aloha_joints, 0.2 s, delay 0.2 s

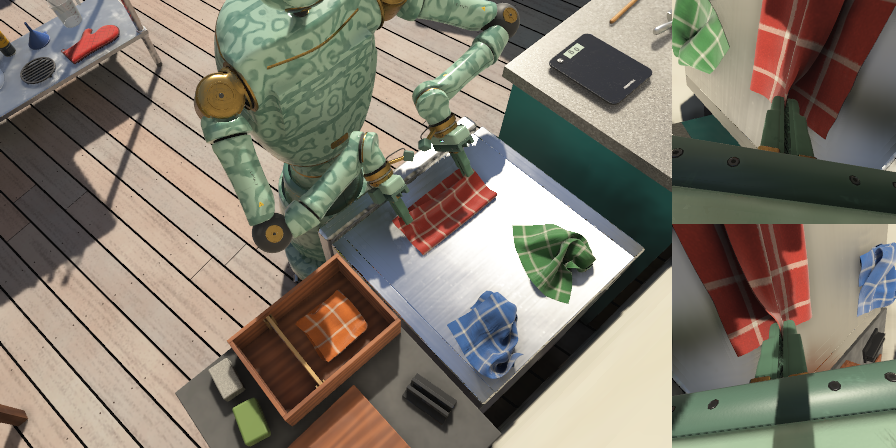R joints 61 19 -85 122 55 -128 44, 447 -26 41, 70 2 -71, 71 -1 70, 2. L joints 67 51 -91 136 46 -103 32, 447 183 40, 70 0 -72, -72 -1 -70, 3. Torso joints 306. Base. Camera 901 -466 1177, -43 23 -87, 62 77 -10
[1.167, 0.897, -1.587, 2.381, 0.795, -1.790, 0.560, 0.02, 1.064, 0.335, -1.489, 2.125, 0.966, -2.229, 0.761, 0.02, 0.306, 0.000, 0.000, 0.000]

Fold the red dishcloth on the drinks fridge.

[1.139, 0.900, -1.601, 2.394, 0.755, -1.801, 0.580, 0.03, 1.043, 0.333, -1.508, 2.133, 0.938, -2.238, 0.779, 0.00, 0.306, 0.000, 0.000, 0.000]
